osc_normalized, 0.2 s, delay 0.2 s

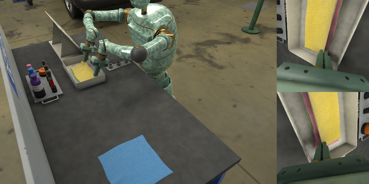R 576 -110 50, 43 1 -90, 90 0 43, 3. L 575 93 49, 42 1 -91, -91 0 -42, 3. Base. Camera 946 1233 885, -40 -65 -65, -85 53 0

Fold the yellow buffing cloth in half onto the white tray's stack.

[0.000, 0.000, 0.000, 0.000, 0.000, 0.000, 0.90, -0.001, -0.003, -0.002, 0.000, 0.000, 0.000, 0.90, 0.000, 0.000, 0.000]
